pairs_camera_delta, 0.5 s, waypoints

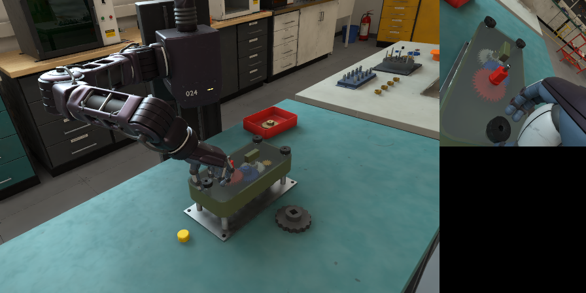R -18 78 666, 7 86 50, 93 -24 28, 34, tips 12 16 104, 20 62 105, 6 62 105, -9 36 47, -18 34 43. Camera 518, -6 -86 -51

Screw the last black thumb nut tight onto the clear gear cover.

position x=+3 y=-11 z=+19 rotation rx=+0.0 ry=-0.6 rz=-0.2 grip=+3 thumb thumb_x=+0 thumb_y=-2 thumb_z=+0 index index_x=+0 index_y=+1 index_z=+0 middle middle_x=+0 middle_y=+1 middle_z=+0 ring ring_x=+0 ring_y=-2 ring_z=+8 little little_x=+1 little_y=-1 little_z=+7
